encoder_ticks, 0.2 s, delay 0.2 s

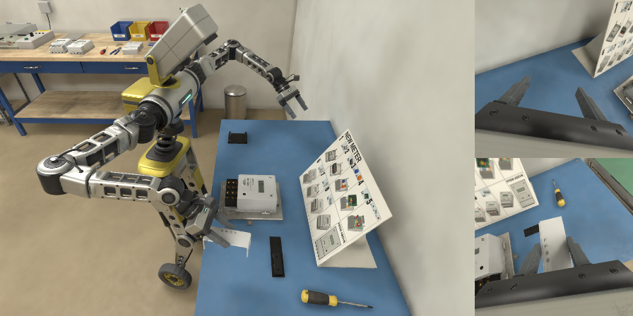R joints 68 105 -75 121 -101 39 18, 421 -442 1060, 70 6 -72, 9 -100 0, 50. L joints 115 75 -123 109 -98 30 14, 533 304 1062, 69 -32 -65, -42 -91 0, 90. Torso joints 468. Base. Camera 589 -891 1737, -22 74 -64, 96 29 0
2827,3245,1195,3422,903,2493,2249,50,3352,2901,646,3291,932,2392,2209,90,468,0,0,2048

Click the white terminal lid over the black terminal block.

2834,3241,1193,3461,1181,2501,1846,41,3352,2901,646,3291,932,2392,2210,90,468,0,0,2048
